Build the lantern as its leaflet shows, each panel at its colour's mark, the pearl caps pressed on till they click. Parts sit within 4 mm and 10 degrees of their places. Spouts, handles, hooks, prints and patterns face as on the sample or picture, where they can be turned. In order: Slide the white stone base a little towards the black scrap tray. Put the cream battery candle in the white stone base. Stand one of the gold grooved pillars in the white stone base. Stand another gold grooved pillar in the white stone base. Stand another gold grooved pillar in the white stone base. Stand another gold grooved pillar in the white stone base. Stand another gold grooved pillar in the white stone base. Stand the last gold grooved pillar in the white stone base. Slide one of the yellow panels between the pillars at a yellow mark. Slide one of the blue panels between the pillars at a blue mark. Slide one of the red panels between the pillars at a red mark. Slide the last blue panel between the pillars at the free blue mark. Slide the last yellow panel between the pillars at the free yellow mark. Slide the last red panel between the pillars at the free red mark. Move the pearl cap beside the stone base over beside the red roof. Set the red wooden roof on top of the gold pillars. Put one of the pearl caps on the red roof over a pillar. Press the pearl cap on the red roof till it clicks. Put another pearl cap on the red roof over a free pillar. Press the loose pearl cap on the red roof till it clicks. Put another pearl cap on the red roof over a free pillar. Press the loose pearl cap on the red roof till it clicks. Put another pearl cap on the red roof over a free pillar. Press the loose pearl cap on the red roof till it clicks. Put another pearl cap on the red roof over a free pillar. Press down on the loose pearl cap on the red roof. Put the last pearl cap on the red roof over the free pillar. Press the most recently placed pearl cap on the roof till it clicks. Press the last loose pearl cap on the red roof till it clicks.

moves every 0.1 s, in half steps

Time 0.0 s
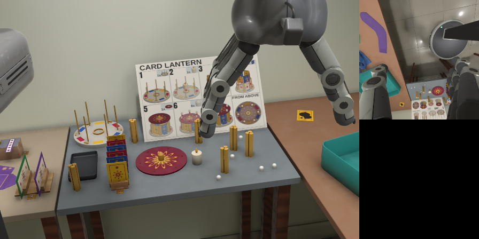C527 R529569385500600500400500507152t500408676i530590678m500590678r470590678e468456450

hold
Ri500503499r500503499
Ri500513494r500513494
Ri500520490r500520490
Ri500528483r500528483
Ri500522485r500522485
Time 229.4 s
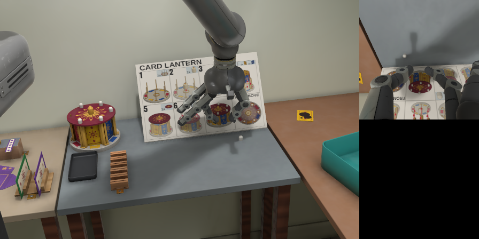C527 R525653542499598518400499495027t500474676i530625657m500524678r470625657e477519472

R577546488505498497500
R552538495
R527522500504500498500
hold
R502500501
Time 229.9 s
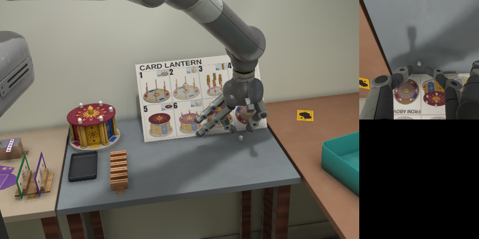C527 R535659541499598521400500494027t500474676i530625657m500524678r470625657e480536467

hold
hold
hold
R499512502m500499500
R497524503t500504499i500498501m500494498r500499501
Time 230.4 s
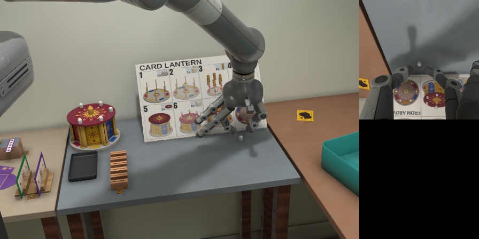C527 R534661541499598521400501494027t500474676i530625657m500524678r470625657e480537467

R497530503t500502500i500499500m500499500r500499500
R500524506t500504499i500499501m500495498r500499501
R500518503t500500501i500502499m500502501r500501499
R499514502r500504496
R500508500r500502498
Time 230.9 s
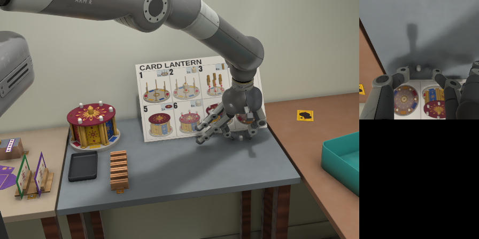C527 R534666542500598521400501494022t500476676i530625657m500522678r470623659e477547466

Rr500502498
Rt500498500r500503497
hold
Rt500503500m500496500r500503498
hold
Rm500496500
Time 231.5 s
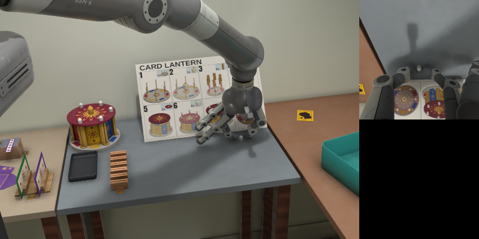C527 R535666542500598521400501494018t500478675i530624657m500520678r470624658e477548466

Rt500504500m500496500
Rt500504500m500496500
Rt500504500m500496500
Rt500504500m500496500
Rt500504500m500496500
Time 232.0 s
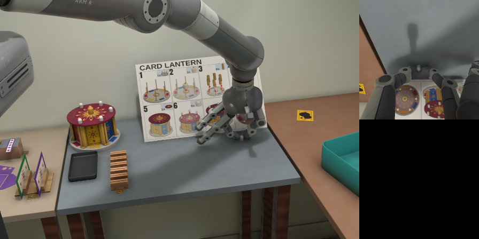C527 R535666542500598521400501494010t500482676i530624657m500514678r470625657e477548466

Rt500504500m500496500
Rt500505500m500495500
Rt500502499m500496498r500499501
Rt500504498i500497502m500493497r500495504
R494504498i500495504r500493506
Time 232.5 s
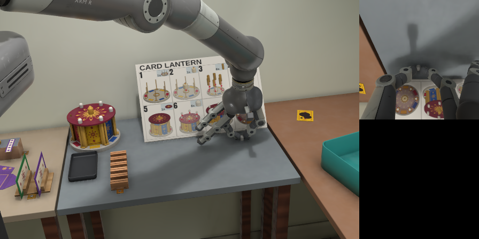C527 R535666542500598521400501494006t500483676i530621660m500512678r470622659e477547466

R495490496t500506498i500495504m500493497r500493506
R492474493i500499501r500493505
R477464496i500501499r500493505
R453464496500498500500
R428464501e488396526
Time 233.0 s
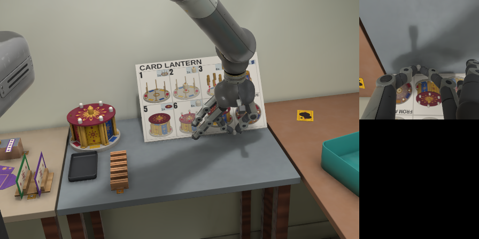C527 R527659541500598521400501493005t500484676i530616664m500512678r470612666e480530468

R411462502499496502500i500498501r500498502
R398460501i500496502
R387460502499496502500i500496503
R380460504499496502500i500496502r500499500
R380460504499496502500
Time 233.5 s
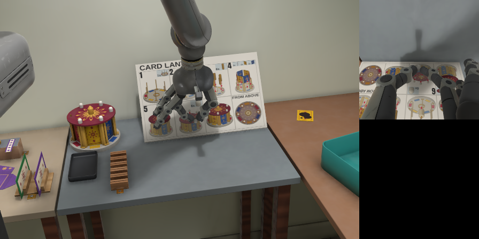C527 R497648542499598521400501490005t500484676i530611667m500512678r470610668e471503475

R381462505
R381464505497496503500
R378466505497496503500
R377466507499496502500
R379470508e418456524
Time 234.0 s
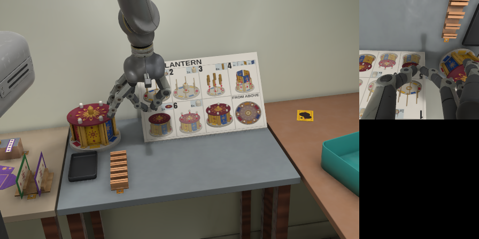C527 R464638543498598521401500487005t500484676i530610667m500512678r470610668e454486481

R379474508499496502500e416464523
R377478510499496502500
R378482512499496502500
R378488512499496502500
R375494513499496502500
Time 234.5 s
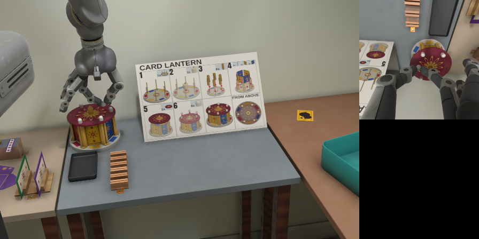C527 R430633546496598520401499484005t500484676i530610667m500512678r470610667e430478486

R382500514500496500500
R390508513500496500500
R417518510
R447526506502498501500
R475522502
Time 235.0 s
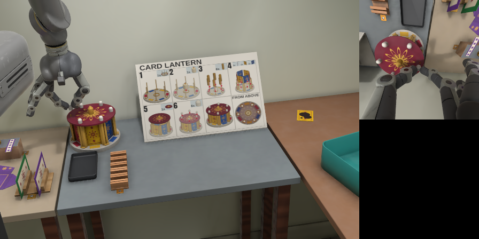C527 R407637549495598520402499481005t500484676i530610667m500512678r470610667e411481489

hold
hold
R500506500
R499512502
R499514502
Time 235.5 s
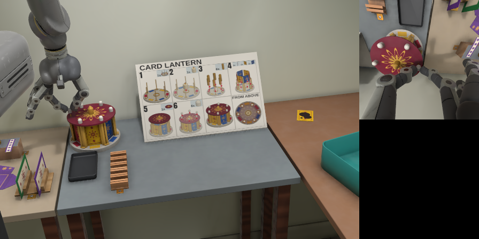C527 R406640549495598520402499481005t500484676i530610667m500512678r470610667e411483490

R500512500
R500510500
R500508500
R500506500
hold
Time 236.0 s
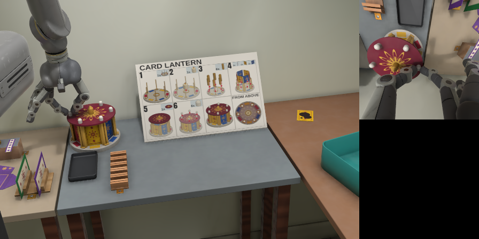C527 R406642549495598520402499481005t500484676i530610667m500512678r470610667e411486491

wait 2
Rt500503499m500496499
Rt500501500m500499500
Rt500498500m500502500
R500500500497500500500t500497500m500503500
R502494501486500501500t500496500m500504500e483504501
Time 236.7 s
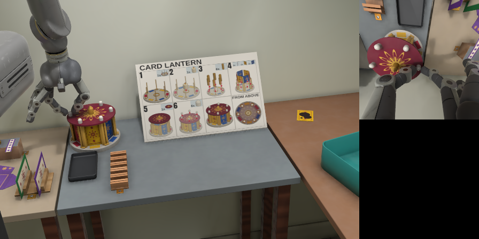C527 R406642549495598518402498481010t500481676i530610667m500514678r470610667e411486491

R502488504477498501500t500496500m500504500
R500484506473498503500t500498500i500507496m500504500r500507495
R503486503473500503500t500499500i500511493r500510493
R503490503483500501500i500511492m500502500r500510493
Ri500507494r500508494
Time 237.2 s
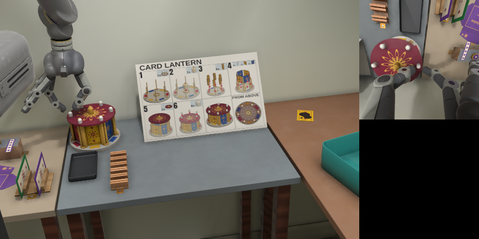C527 R407639549493600499402493481017t500479676i530621660m500519678r470621660e408490492

Rt500499500
Ri500503498r500502498
Rt500504500m500496500r500501499
Rt500505500i500501499m500495500
Rt500505500m500495500
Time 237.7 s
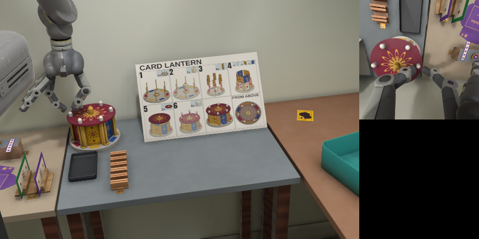C527 R407639549493600499402493481011t500482676i530624657m500516678r470624657e408490492

Rt500505500m500495500
Rt500505500m500495500
Rt500505500m500495500
Rt500505500m500494500
Rt500503500m500498500
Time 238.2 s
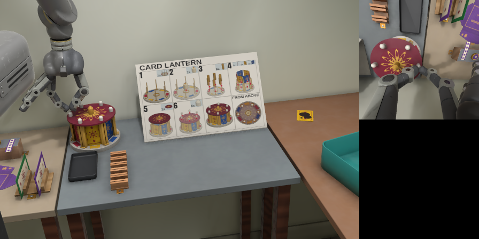C527 R407639549493600499402493481000t500488676i530625657m500509679r470624657e408490492

R501502498t500506498i500498502m500490496r500498502
R501508498t500514494i500494505m500478489r500495504
R500516500t500516492i500493506m500475487r500493506
R500522500t500510496i500492506m500484493r500492506
R498522499t500506498i500492506m500490496r500492506
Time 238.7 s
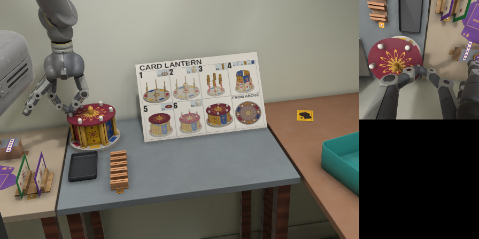C527 R407641549493600499402493481000t500490675i530617663m500507678r470617664e408491493

R500530497i500492506r500492506
R500536497t500504498i500493505m500492497r500493505
R501536496i500498502r500498501
Ri500502498m500492498r500502498
Ri500504497r500505497
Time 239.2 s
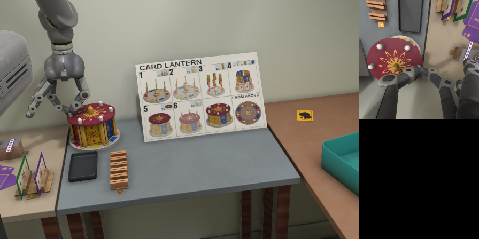C527 R407641550493600500402493481000t500490674i530611667m500509676r470611667e408492493

Ri500504497r500505497
R500528497t500503500m500494499r500502499
R500506497t500501500i500499501m500498500r500500499
R500484497t500499500i500497502m500501500r500501499e490482494
R500482497t500495500i500500499m500505500r500503497
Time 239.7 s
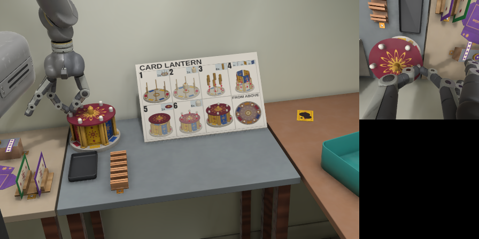C527 R407639549493600499402493481000t500489675i530612667m500510677r470612668e408491492

R500486497t500490500i500506495m500508500r500508493
Rt500491501i500510493m500508501r500507494
R500500503t500493501r500508494
Rt500503501i500506495m500498501r500512490
Rt500504501
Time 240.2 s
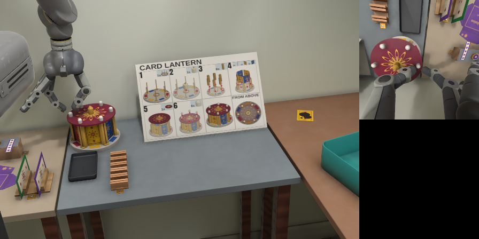C527 R407638549493600499402493481012t500482676i530622659m500517678r470620662e407490492

Rm500496500
Rt500505500m500495500
Rt500506500m500495500
Rt500506500m500495500
R500502500t500505500m500495500
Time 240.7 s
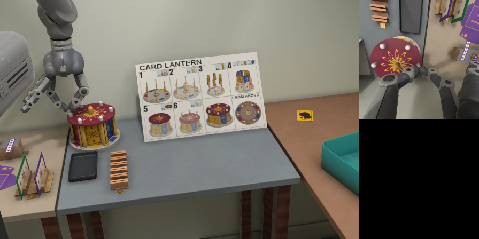C527 R407638549493600499402493481000t500489676i530621660m500510678r470622659e407490492

R500510500t500504498i500503497m500495498r500502498
R500518500t500511495i500500499m500483493r500499500
R500522500t500507497i500492506m500490496r500490508
R500524500t500503499m500495498r500492506
R500530497t500505498i500500499m500492497r500499501
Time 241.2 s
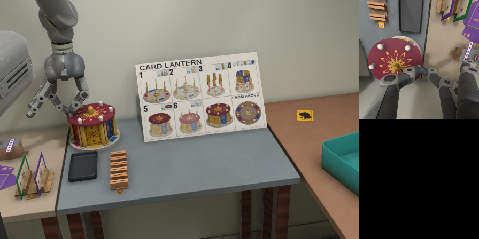C527 R407641550493600499402493481000t500492675i530609669m500509678r470611668e407492493

R498538499t500504499i500507495r500505496
R497538497497500500500i500509493r500508494
Ri500508493r500506495
Rr500505496
hold
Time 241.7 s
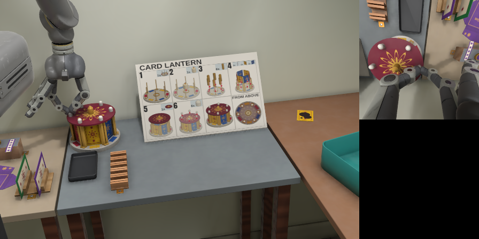C527 R407641550493600499402493481000t500493674i530614666m500510677r470616664e408493493

R497532495m500491498r500505496
R497508495t500498501i500509492m500495499r500505496
R498484493t500491501i500508493m500503500r500505496
R498482496t500487501i500507495m500509500r500505495
R500486497t500488501i500505496m500510501
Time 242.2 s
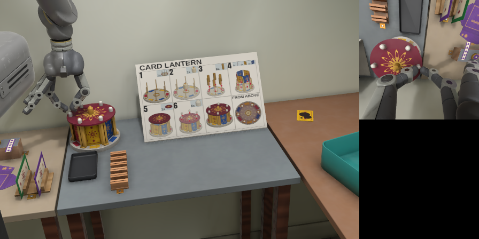C527 R407639549493600498402493481008t500484675i530618663m500515677r470621660e408490492

Ri500505496m500507501r500504496
Ri500506495r500503497
R501496498t500496500m500504500r500503497
R502476480t500489500m500512500
R502450462i500502498m500511500r500503497
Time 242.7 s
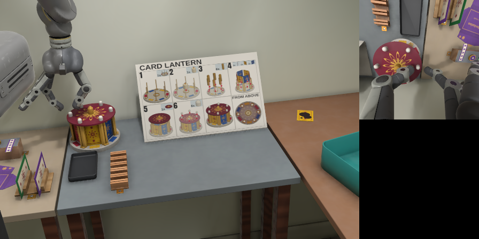C527 R407635546493600498402493481029t500473676i530623659m500525678r470619662e408487491

R502426443r500503497
R501414432t500496500i500502498r500503497e497402452
R502424440r500503497e495418454
R501444456i500503497e498442463
R501472477
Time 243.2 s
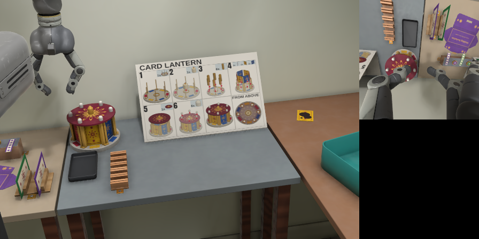C527 R407616532493600499402493481040t500468676i530623659m500531678r470616665e408465480

R501492493
Rr500506495
hold
R500502506500498500500t500505500i500502498m500496500r500509492
R503516527500488500500t500508500m500493500
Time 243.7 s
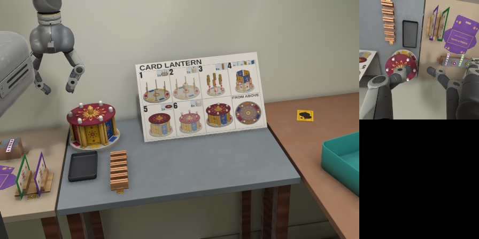C527 R407616533493600499402493480036t500469676i530622660m500529678r470619662e408464479

R508532552500474500500t500507498i500501499m500490497r500505496
R511550579500448500500t500503500i500503497m500497500r500505496
R513558594500422500500t500505500m500496500
R515562598502412501500t500503501e526612549
R512560593502414501500t500501500m500499500e521614540
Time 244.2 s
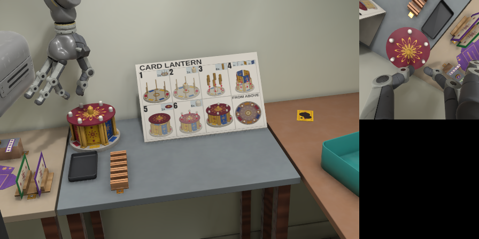C527 R411631556495600494433492426021t500477676i530621661m500521678r470623658e414487491

R506554569503430500500t500509497i500502498m500486495r500499500e526598528
R507544543503450500500t500502500i500504496m500498501r500502498e531572514
R503524521504474501500t500506498i500503498m500492498r500501499e520538507
R500508506t500498501i500505496m500505502e510508501
Ri500505496m500504501r500505496
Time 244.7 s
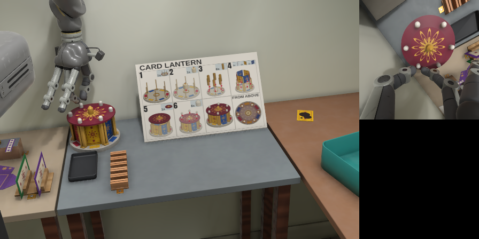C527 R412639564497600494460493409012t500481675i530623658m500516677r470621661e419504495

Rm500505502
Rt500502501i500501499m500498501r500503497
Rt500504501
Rm500495500
Rt500505500m500495500
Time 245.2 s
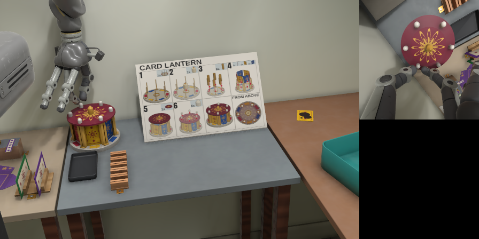C527 R412639564497600494459493409009t500483676i530625657m500515678r470624657e419503495

Rt500506500m500495500
Rt500506500m500495500
Rt500505500m500495500
Rt500502499m500497499
R500502500t500510496i500497503m500486494r500496504
R502508501t500518491i500493506m500474486r500493506
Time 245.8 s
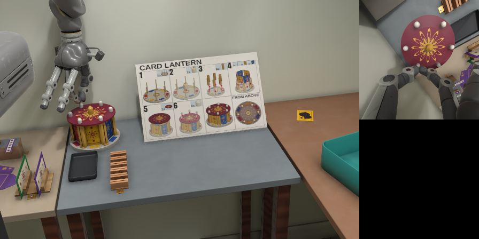C527 R412639564497600494459493409000t500489676i530624657m500508678r470624658e419503495

R503516500t500519490i500493506m500472484r500493506
R503522497t500513494i500492506m500480490r500492506
R500522497t500506497i500492506m500490495r500492506
R500530494498500499500t500505498i500492506m500491496r500492506
R500536494t500502499i500492505m500494498r500493505
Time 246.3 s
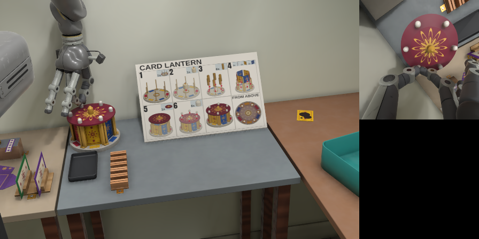C527 R412641564497600495459494409000t500491674i530613667m500509676r470612667e419506495

R499534492i500498501r500499500
R499534492t500503500i500502498m500492499r500504497
Ri500505496
Ri500505497r500504497
R499528492t500502500i500503498m500494499
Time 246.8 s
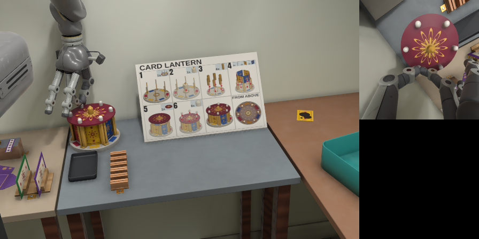C527 R412641564497600495459494409000t500491674i530613666m500509676r470613666e419506496

R500506494t500501500i500499501m500498500r500499500
R500484497t500499500i500496502m500501500r500498501
R500480500t500498500i500497502m500502500
R500486500t500491500i500503498m500508500r500504497
Rt500490501i500509494m500507501r500508495
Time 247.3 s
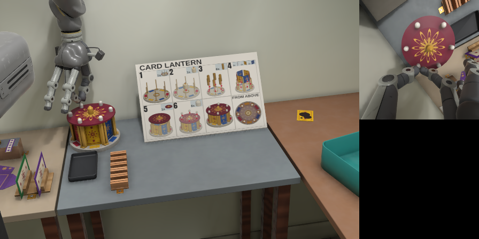C527 R412638564497600494459493409001t500488675i530612667m500512677r470613666e419503495

Rt500491501i500510492m500507501r500509494
Ri500508493r500507494
R501498496t500495501m500504501r500504496
R499486477500502500500t500488500i500504497m500511500r500504497e512468492
R497468455500506500500t500483500m500516500r500503497e522438484
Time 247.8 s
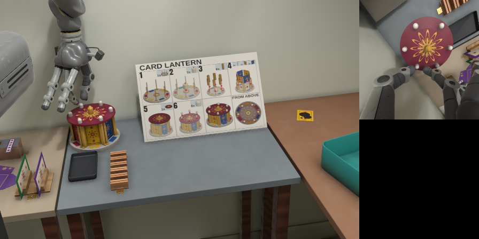C527 R412638562497600494459493409022t500476676i530624658m500522678r470621661e420501494

R493450432503516500500m500514500r500504496
R492442416504528498500
R491436407504538495500
R492436403504546495500
R493446417503542497500
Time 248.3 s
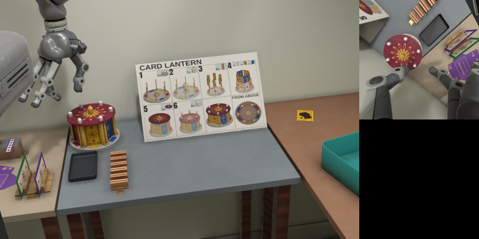C527 R410622540499600499434499425050t500462676i530625657m500535678r470624657e419472484

R494458437500528497500
R498478463498514499500
R498492487498504499500
hold
hold
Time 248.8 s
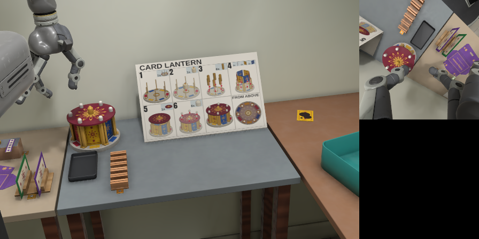C527 R409616531500600500424500435050t500462676i530625657m500535678r470624657e415463478

hold
hold
hold
hold
hold
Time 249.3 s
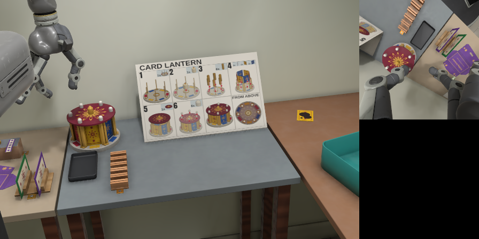C527 R409616531500600500425500434050t500462676i530625657m500535678r470624657e416463478

hold
hold
hold
hold
hold
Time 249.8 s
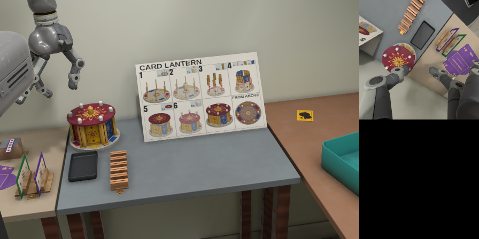C527 R409616531500600500425500434050t500462676i530625657m500535678r470624657e416463478

done
